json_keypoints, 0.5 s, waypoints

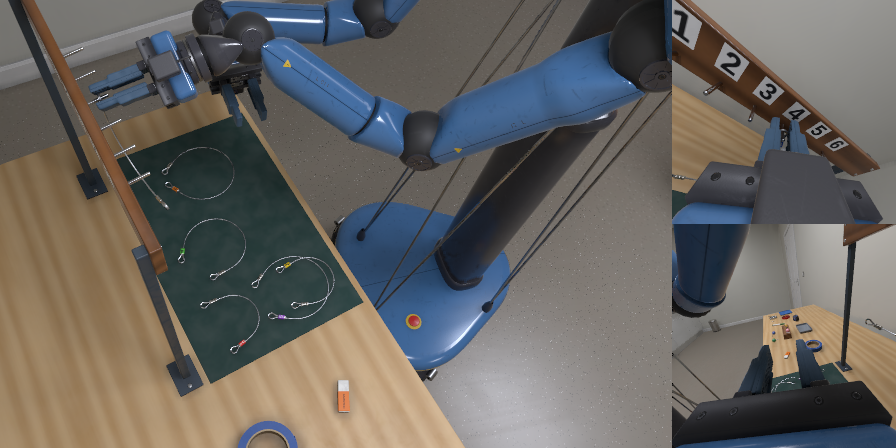R 522 -71 351, -10 99 -9, 99 10 0, 34. L 745 -14 510, 97 14 -20, 22 -83 52, 14. Base. Camera 671 603 1192, -24 -44 -87, -95 29 12
{"right": {"points": [534.3, -189.5, 361.1, 495.2, -73.3, 350.6, 549.3, -67.8, 350.7]}, "left": {"points": [628.5, -30.8, 534.0, 748.7, -28.4, 519.1, 741.2, -0.3, 501.5]}, "base": [0.0, 0.0, 0.000]}

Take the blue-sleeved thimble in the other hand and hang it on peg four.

{"right": {"points": [534.5, -189.3, 361.1, 495.3, -73.2, 350.6, 549.5, -67.6, 350.6]}, "left": {"points": [635.8, -28.8, 530.6, 754.6, -20.9, 512.0, 750.0, -4.0, 501.5]}, "base": [0.1, -0.1, 0.000]}
